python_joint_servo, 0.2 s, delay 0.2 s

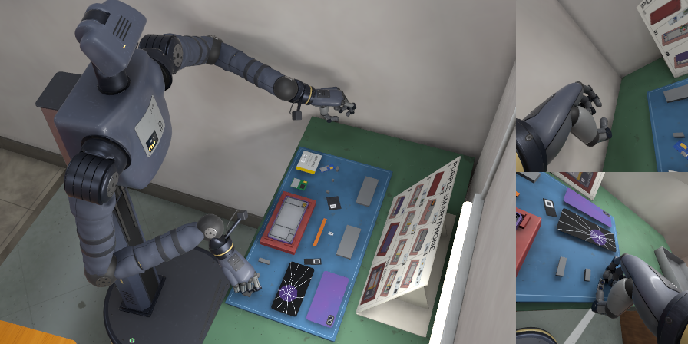R joints -9 13 -28 119 -25 -86 58, 397 -171 7, 0 0 -100, 87 -50 0, 16, tips 17 25 106, 17 69 107, 6 43 74, -10 40 66, -22 39 60. L joints 6 55 -19 111 0 -52 61, 569 397 150, 43 15 -89, -86 -23 -45, 13, tips 17 -27 106, 17 -66 108, 7 -44 74, -10 -40 66, -22 -39 60. Torso joints 824. Camera 719 -955 1548, -20 60 -78, 96 26 -5
right.servo_j([-0.151, 0.221, -0.488, 2.069, -0.437, -1.503, 1.020])
right.gripper.move(0.016)
right.move_thumb(0.017, 0.025, 0.106)
right.move_index(0.017, 0.069, 0.107)
right.move_middle(0.006, 0.043, 0.074)
right.move_ring(-0.010, 0.040, 0.066)
right.move_little(-0.022, 0.039, 0.060)
left.servo_j([0.109, 0.954, -0.332, 1.938, 0.006, -0.906, 1.062])
left.gripper.move(0.013)
left.move_thumb(0.017, -0.027, 0.106)
left.move_index(0.017, -0.066, 0.108)
left.move_middle(0.007, -0.044, 0.074)
left.move_ring(-0.010, -0.040, 0.066)
left.move_little(-0.022, -0.039, 0.060)
torso.move(0.824)

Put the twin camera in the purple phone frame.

right.servo_j([-0.151, 0.221, -0.487, 2.068, -0.435, -1.502, 1.019])
right.gripper.move(0.008)
right.move_thumb(0.017, 0.030, 0.106)
right.move_index(0.017, 0.062, 0.107)
right.move_middle(0.006, 0.043, 0.075)
right.move_ring(-0.010, 0.040, 0.065)
right.move_little(-0.021, 0.039, 0.060)
left.move_thumb(0.017, -0.028, 0.106)
